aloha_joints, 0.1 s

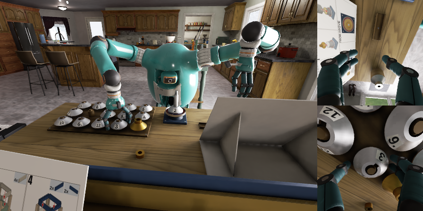R joints 125 49 -112 83 -65 64 83, 566 -133 23, -1 1 -100, -84 54 2, 91, tips 0 -55 146, 12 53 147, -12 53 147. L joints 135 105 -97 110 -70 96 -131, 415 398 204, 0 -1 -100, -95 -30 0, 57, tips 0 37 146, 12 -37 147, -12 -37 147. Torso joints 412. Base. Camera 1119 260 423, -86 -28 -42, -31 95 0
[2.348, 1.838, -1.688, 1.925, -1.213, 1.678, -2.279, 0.45, 0.000, 0.037, 0.146, 0.012, -0.037, 0.147, -0.012, -0.037, 0.147, 2.183, 0.855, -1.961, 1.448, -1.139, 1.119, 1.447, 0.72, 0.000, -0.055, 0.146, 0.012, 0.053, 0.147, -0.012, 0.053, 0.147, 0.412, 0.000, 0.000, 0.000]

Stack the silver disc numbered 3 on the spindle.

[2.348, 1.838, -1.688, 1.925, -1.213, 1.678, -2.279, 0.45, 0.000, 0.037, 0.146, 0.012, -0.036, 0.147, -0.012, -0.037, 0.147, 2.184, 0.852, -1.960, 1.447, -1.139, 1.119, 1.448, 0.73, 0.000, -0.055, 0.146, 0.012, 0.054, 0.147, -0.012, 0.053, 0.147, 0.412, 0.000, 0.000, 0.000]
